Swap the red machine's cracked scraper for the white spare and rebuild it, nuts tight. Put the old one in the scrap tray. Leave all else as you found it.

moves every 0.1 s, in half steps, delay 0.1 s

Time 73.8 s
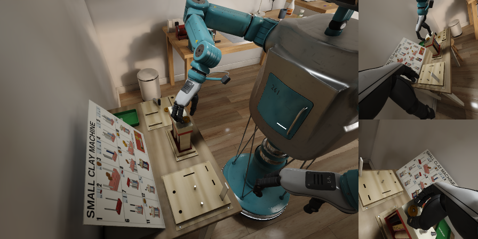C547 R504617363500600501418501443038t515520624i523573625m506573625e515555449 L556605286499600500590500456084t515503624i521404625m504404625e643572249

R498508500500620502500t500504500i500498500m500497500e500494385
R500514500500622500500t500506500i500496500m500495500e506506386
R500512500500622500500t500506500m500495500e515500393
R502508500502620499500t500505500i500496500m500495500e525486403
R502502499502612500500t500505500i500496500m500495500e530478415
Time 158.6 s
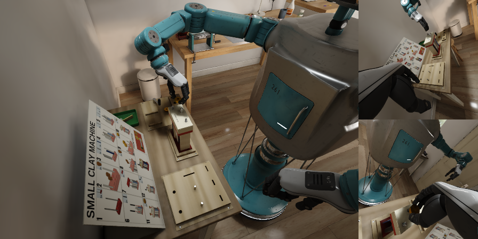C547 R497609378500600500583500444020t516529624i524564625m507564625e514561446 L556604286500600500590500457035t515488625i515419626m507457574e643570249

R530514435500434500500e505504384
R519522455500454502500
R510530476500480502500
R504526493
R500512498
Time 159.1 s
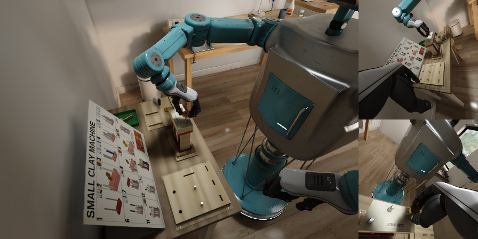C547 R503613363500600500599500488020t516529624i524564625m507564625e514563422 L556604285500600500590500457035t515488625i515419626m507457574e643570249

hold
R500500500
hold
hold
hold
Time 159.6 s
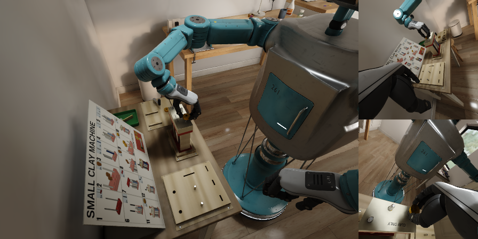C547 R504615363499600500599501488020t516529624i524564625m507564625e514564422 L556604286500600500590500457035t515488625i515419626m507457574e643570249

hold
R500502500
R498506501
R498510501500500498500
R498512501
R500512500
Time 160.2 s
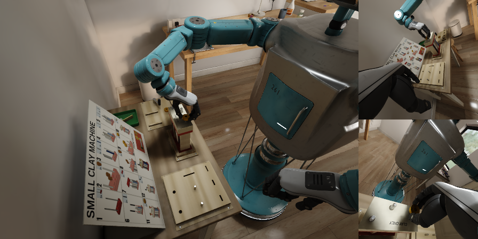C547 R503616363500600500599500488020t516529624i524564625m507564625e514565422 L556604286500600500590500457035t515488625i515419626m507457574e643570249

R500510500
R500508500
hold
hold
R500502500500546502500
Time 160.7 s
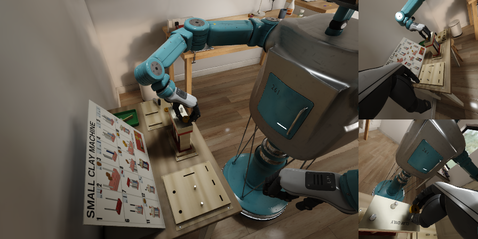C547 R503618363500600500599500488020t515529624i524564625m507564625e514566422 L556604285500600500590500457035t515488625i515419626m507457574e643570249

R502502500501590502500e490488594
R501500502500608500500
R500502500498610500500e506472606
R500502500498612500500
R500502502498610500500
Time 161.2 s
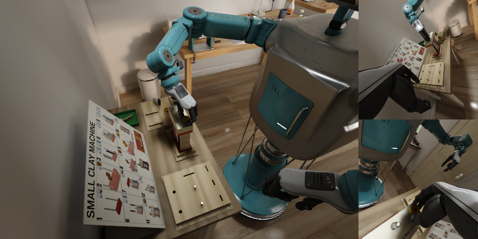C547 R503618363499600501558501419020t515529624i524563625m507564624e513563442 L556604286500600500590500457035t515488625i515419626m507457574e643570249

R500502502498596500500e523442551 Le500500500
R500502500498580500500t503513496e525422516
R500502500500572500500
R500502500500566500500e534400467
R501502502500558500500e534414461
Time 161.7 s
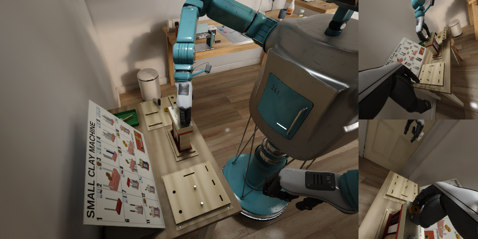C547 R503618363500600501483501401020t516528624i524563625m507564624e519545452 L556604286500600500590500457035t515488625i515419626m507457574e643571249

R501502502500554500500e521452472
R501504502500556498500e500496490
R502504500500572500500e482530500
R500502500500590500500
R498502500500604500500
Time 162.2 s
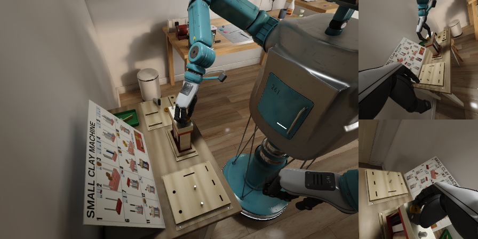C547 R503618363500600500432500427020t516529623i524564625m507564625e522536447 L556604286500600500590500457035t515488625i515419626m507457574e643570249

R500502500500610500500
R500502502501612502500e505494400
R500502502502612500500
R500502500500610500500e492544414
R500502500500610500500e486560429
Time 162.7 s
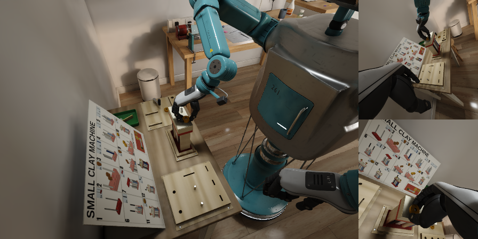C547 R503618363500600500402500518020t516528624i524563625m507563624e522536426 L556604285500600500590500457035t515488625i515419626m507457574e643570249

R500502502500610500500
R500502500502610500500t501513497i499495498m499495498e513528427
R500502500502578500500t501506499i499498499m500498499
R500502500500534500500t501500500i500501500m500501500
Rt501499500i500501500
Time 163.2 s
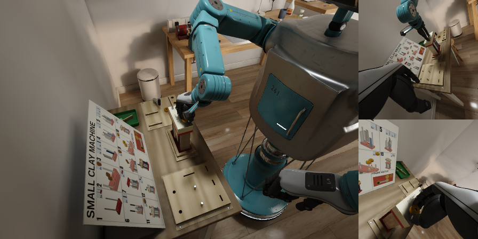C547 R503619363499600501448499586021t515527624i524563625m506564624e522546409 L556605285500600500590500457035t515488625i515419626m507457574e643571249

Rt501499500i500502500m500502500
Rt500498500i500503500m500502500
R500502500t500497500i500504500m500504500
Rt500494500i500507500m500507500
Ri500506501m500506501
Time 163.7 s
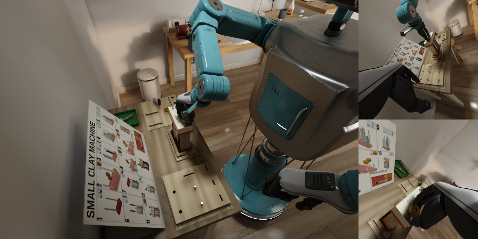C547 R503619363499600500449500586028t516524624i524568625m507567624e522547409 L556604286500600500590500457035t515488625i515419626m507457574e643571249

Rt500497501m500505501
hold
R500498500
R500494500500498500500
R500490500500466500500
R500488500500418498500
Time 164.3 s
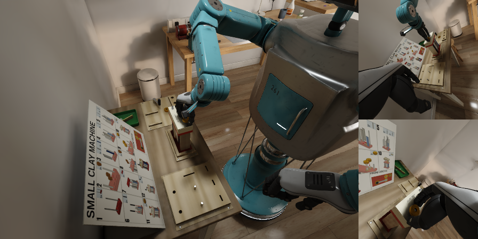C547 R503618363500600500449500586038t516520625i524573626m507573625e522547409 L556604286500600500590500457035t515488625i515419626m507457574e643571249

R500492500500390498500e492466570
R500496502500382500500e490472586
R500500500500382500500
R500500500500382498500e489500606
R500500500500382498500
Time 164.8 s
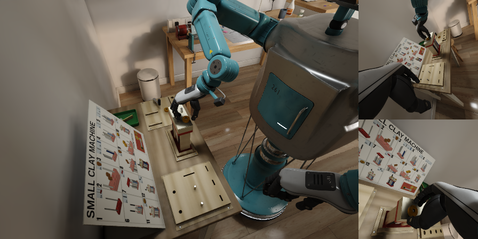C547 R503617363500600500400500509038t516520625i524573626m507573625e519541428 L556604286500600500590500457035t515488625i515419626m507457574e643570249

R502500500500382500500e497520608
R500500502498394500500e505514585
R498500501499412498500e508504553
R498500500500424498500
R499502498500428500500
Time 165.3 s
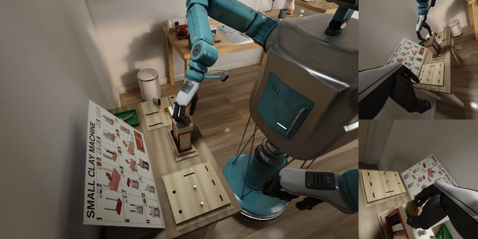C547 R504617363500600501438501421038t516520625i524573626m507573625e520543451 L556604286500600500590500457035t515488625i515419626m507457574e643570249

R498504500498430500500e489546522
R498504500498430500500e479576520
R498506500500428500500t499505500i500496500m500497500e477596509
R498508500502418500500t499508500i500494500m500495500e477608486
R500510502502408500500i500494500m500495500e480594462
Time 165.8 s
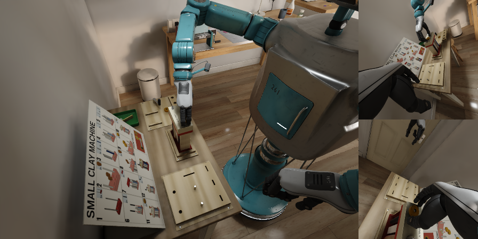C547 R503618363500600500499500400037t516521625i524572626m507573625e516558456 L556604286500600500590500457035t515488625i515419626m507457574e643570249

R500510500500396500500t500507500i500494500m500495500e483560434
R500504498498386500500t500506500i500494500m500495500e487530409
R500500498498412500500t500501500i500493500m500495500
R500498498500458500500t500505498i499497499m500499499
R500500500501488502500t500512496i499496498m500498498
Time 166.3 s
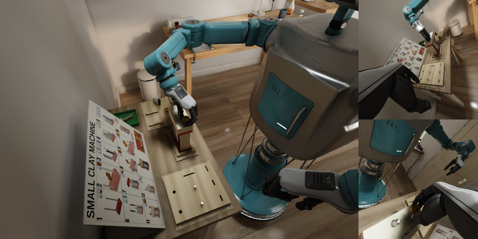C547 R503619363501600500576499435022t516527626i525564626m507565626e512573440 L556604285500600500590500457035t515488625i515419626m507457574e643570249

R500500500t501519494i498494497m500495497
Rt501518495i499492498
Rt500517495i499492498m499493498
R500498498500512500500
R500500498500554502500m500494498
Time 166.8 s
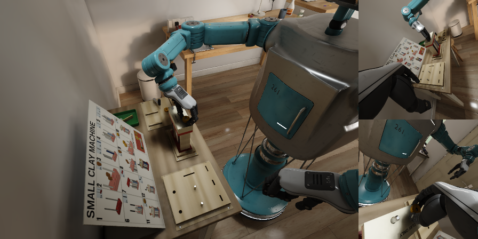C547 R503619363500600500580500439020t516529624i524564626m506565625e512573438 L556604286500600500590500457035t515488625i515419626m507457574e643570249

R500500498500594502500e509482584
R500498500500604502500
R500500498498598500500e516452563
R500500498498590500500
R500498500498584500500
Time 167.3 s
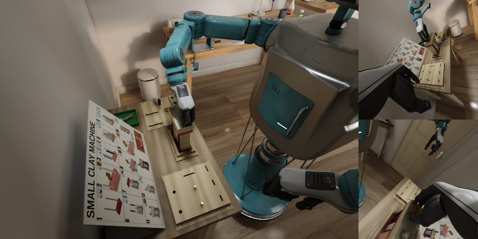C547 R503619363499600501519501402019t514530624i525563626m507565625e515566455 L556604286500600500590500457035t515488625i515419626m507457574e643570249

R498500500498582500500
R498500500500584500500e500488498
R498500500500588500500t504517495
R498500500500592500500
R498500500500604500500
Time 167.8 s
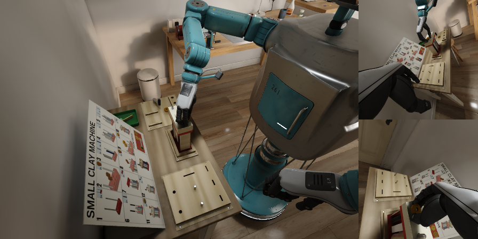C547 R504619363500600501445501416019t514530624i525563626m507566625e516560456 L556605285500600500590500457035t515488625i515419626m507457574e643570249

R498500500498614500500
R498500500498620501500e492492395
R498500501500620502500
R498500501502620500500e510484387
R498500501502620500500e521470392
